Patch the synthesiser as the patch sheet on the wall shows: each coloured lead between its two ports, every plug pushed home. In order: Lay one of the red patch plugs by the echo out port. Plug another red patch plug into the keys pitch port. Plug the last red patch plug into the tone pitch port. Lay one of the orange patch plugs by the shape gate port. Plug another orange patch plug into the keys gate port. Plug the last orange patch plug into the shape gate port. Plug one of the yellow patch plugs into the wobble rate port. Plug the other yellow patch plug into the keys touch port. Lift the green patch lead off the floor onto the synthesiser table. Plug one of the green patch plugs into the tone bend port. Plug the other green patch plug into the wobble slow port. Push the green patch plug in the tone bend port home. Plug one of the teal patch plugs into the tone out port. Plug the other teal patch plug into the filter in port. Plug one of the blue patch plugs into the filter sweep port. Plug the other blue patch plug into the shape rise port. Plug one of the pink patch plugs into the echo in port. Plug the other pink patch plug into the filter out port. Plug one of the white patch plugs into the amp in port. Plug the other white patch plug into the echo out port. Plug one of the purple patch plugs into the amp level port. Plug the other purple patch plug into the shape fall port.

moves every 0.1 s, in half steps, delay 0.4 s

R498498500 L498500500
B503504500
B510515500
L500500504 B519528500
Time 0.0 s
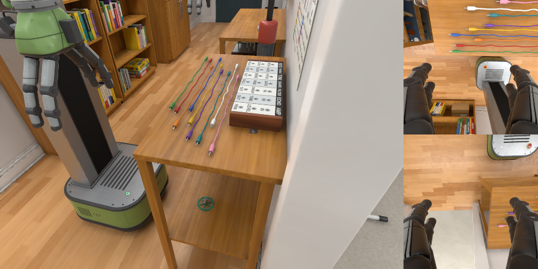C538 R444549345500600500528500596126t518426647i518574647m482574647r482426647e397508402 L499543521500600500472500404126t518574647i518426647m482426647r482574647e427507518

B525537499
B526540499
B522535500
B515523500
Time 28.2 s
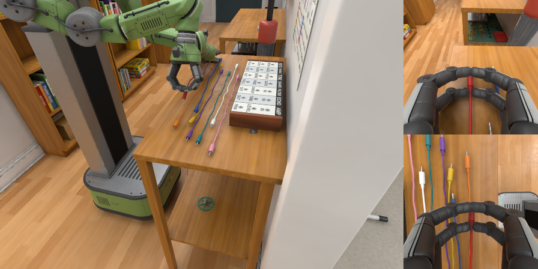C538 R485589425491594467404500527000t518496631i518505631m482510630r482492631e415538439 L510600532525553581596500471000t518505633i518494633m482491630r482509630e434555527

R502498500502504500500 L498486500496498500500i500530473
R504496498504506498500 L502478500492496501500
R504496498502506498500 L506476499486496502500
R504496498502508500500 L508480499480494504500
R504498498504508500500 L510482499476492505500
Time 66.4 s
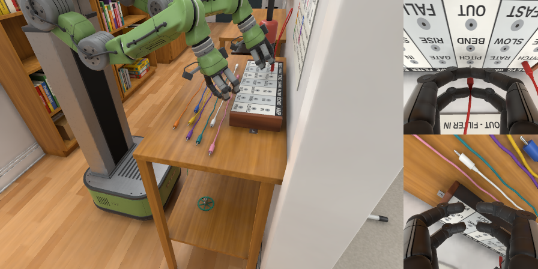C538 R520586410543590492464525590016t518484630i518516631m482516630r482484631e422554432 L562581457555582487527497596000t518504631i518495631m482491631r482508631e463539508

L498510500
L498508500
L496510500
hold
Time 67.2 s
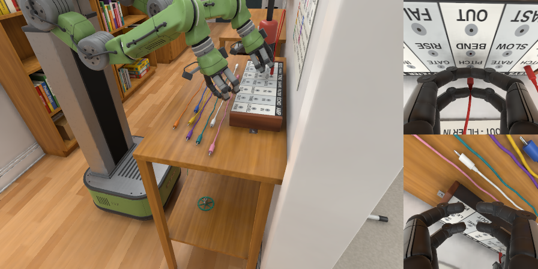C538 R520586410543590492464525590016t518484630i518516631m482516630r482484631e422554432 L562584457557581486527497596000t518504631i518495631m482491630r482508631e462541509

L498524502
L496530502
L494534505
L494534505
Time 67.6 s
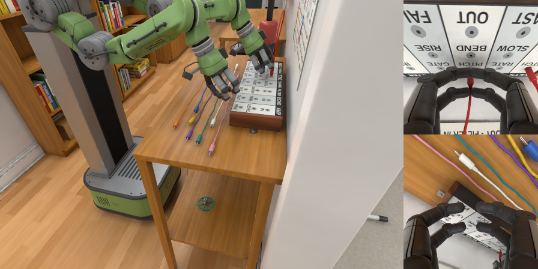C538 R520586410543590492464525590016t518484630i518516631m482516630r482484631e422554432 L562585457557581486527497596000t518504631i518495631m482491630r482508631e462541509

L494528505m500528478
L492526505
L494518505
L496508504
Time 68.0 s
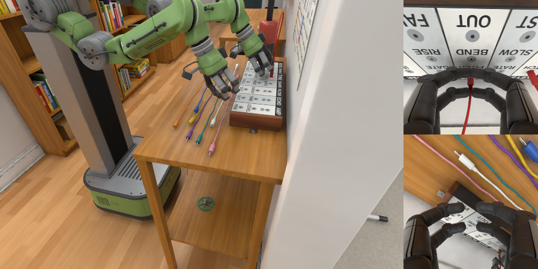C538 R520586410543590492464526590016t518484630i518516631m482516630r482484631e422554432 L562587457558580486527497596000t518504631i518495631m482491630r482509630e462542509

L496502502
L498498502
Lm500528477
hold
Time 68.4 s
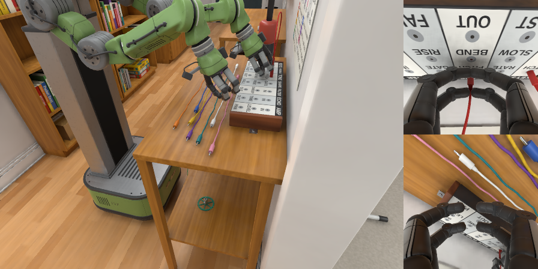C538 R520586410543590492464525590016t518484630i518516631m482516630r482484631e422554432 L562587457557581486527497596000t518504631i518495631m482491630r482509630e462542509

hold
hold
hold
Lt500484486i500526478m500525480r500474479
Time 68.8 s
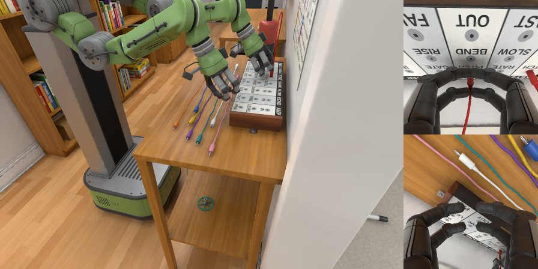C538 R520586410543590492464525590016t518484630i518516631m482516630r482484631e422554432 L562587457556582487527497596000t518504631i518495631m482491631r482508631e462541509

Lt500494493i500513489m500514490r500486489
Lt500507499i500496498m500499498r500501498
Lt500511500i500489500m500493500r500507500
Lm500491500r500509500
hold
Lm500497500r500503500
hold
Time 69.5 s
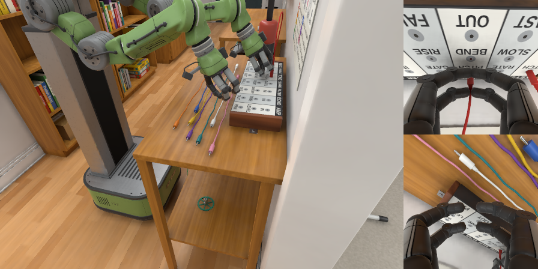C538 R520586410543590492464525590016t518484630i518516631m482516630r482484631e422554432 L562587457556582487527497596000t518507630i518495629m482491630r482509630e462541509

R492498499495498507500 L496494502m500501500
R479496496488492515500 L490486503
R467494494481486524500 L479480506
R455494493473482533500 L465476510
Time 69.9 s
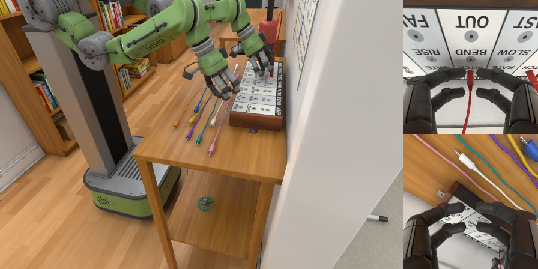C538 R520586410543590492464525590016t518484630i518516631m482516630r482484631e422554432 L562587457556582487527497596015t518516631i518485631m482483630r482517630e462541509

R449494491468480538500 L447474516
R447494490466480542500 L430474522
R447494490464480542500 L418478527502504502500
R445494492465478544500 L415484531506508503500
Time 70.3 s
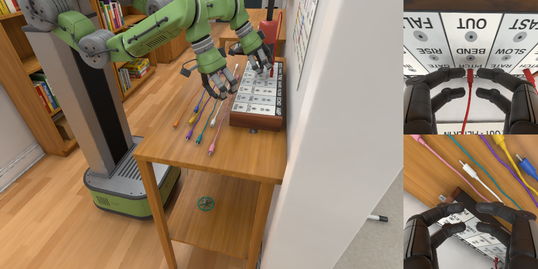C538 R516585408534593487456529585016t518484630i518516631m482516630r482484631e423552433 L560585458556582487527497596015t518516631i518484631m482484630r482516630e461541510

R447494492465478544500 L424488540513518509500
R449496493465478544500 L437494549522532516500
R449496493465478544500 L450500558532544519500
R449496493464478542500 L461504563539552522500
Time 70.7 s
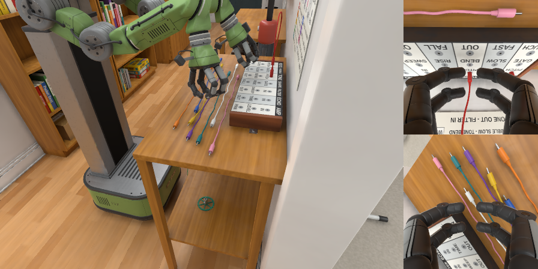C538 R504584405511594467435532569016t518484630i518516631m482516630r482484631e424548435 L546580462556582486529497596015t518516631i518484631m482484630r482516630e449544516

R451498493466478542500 L465506564541556526500
R451498493466480542500 L467504564541556526500
R455498495470482537500 L467504564543558525500
R466498498475486529500 L468504562543558525500
